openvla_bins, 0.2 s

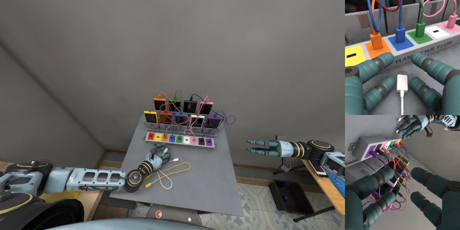R 351 138 511, -95 -1 30, -30 -11 -95, 21, tips 19 -19 131, 19 18 131, -19 19 131, -19 -18 131. L -38 183 627, 52 -36 77, 83 41 -37, 20, tips 19 18 131, 19 -18 131, -19 -18 131, -19 18 131. Base. Camera 623, 0 -67 -75

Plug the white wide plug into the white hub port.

128 128 128 128 128 128 47 128 128 128 128 128 128 128 128 128 128 128 128 128 129 130 128 128 128 46 128 128 128 128 128 128 128 128 128 128 128 128 128 128 128
